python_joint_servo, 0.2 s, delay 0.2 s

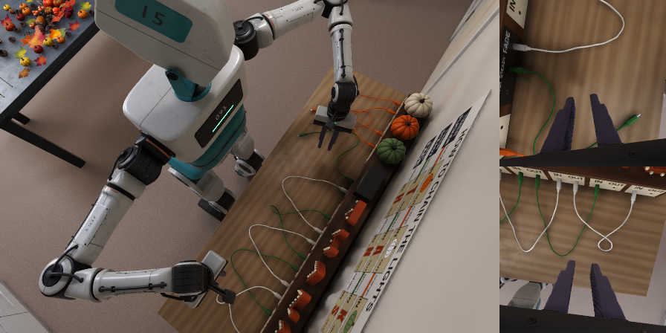R joints 128 80 -115 119 100 -95 39, 370 -371 231, 6 0 -100, 0 -100 -1, 26. L joints 94 64 -107 118 91 -63 -21, 405 216 92, 7 -26 -96, -96 -27 1, 25. Torso joints 382. Base. Camera 493 -247 1123, -25 22 -94, 82 57 -9
right.servo_j([2.230, 1.394, -2.002, 2.084, 1.743, -1.661, 0.679])
right.gripper.move(0.026)
left.servo_j([1.637, 1.111, -1.874, 2.067, 1.585, -1.092, -0.372])
left.gripper.move(0.025)
torso.move(0.382)
base.move(0.000, 0.000, 0.000)

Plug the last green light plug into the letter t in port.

right.servo_j([2.230, 1.394, -2.002, 2.085, 1.742, -1.661, 0.680])
left.servo_j([1.612, 1.187, -1.871, 2.121, 1.677, -1.199, -1.016])
